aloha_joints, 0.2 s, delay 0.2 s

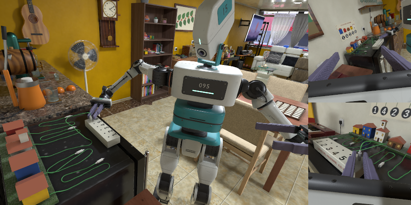R joints 92 141 -129 93 10 56 -128, 218 -595 68, 97 15 -18, 15 -99 -1, 21. L joints 26 45 8 100 -50 88 -59, 422 213 291, 7 -100 -7, -99 -6 -15, 128. Torso joints 374. Base. Camera 962 -28 590, -88 -23 -42, -28 96 7
[0.446, 0.788, 0.148, 1.752, -0.871, 1.534, -1.037, 1.00, 1.598, 2.463, -2.250, 1.620, 0.181, 0.984, -2.241, 0.16, 0.374, 0.000, 0.000, 0.000]

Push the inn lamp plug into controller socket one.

[0.446, 0.788, 0.148, 1.751, -0.871, 1.535, -1.038, 1.00, 1.207, 2.450, -1.966, 1.749, 0.152, 0.899, -1.998, 0.16, 0.374, 0.000, 0.000, 0.000]
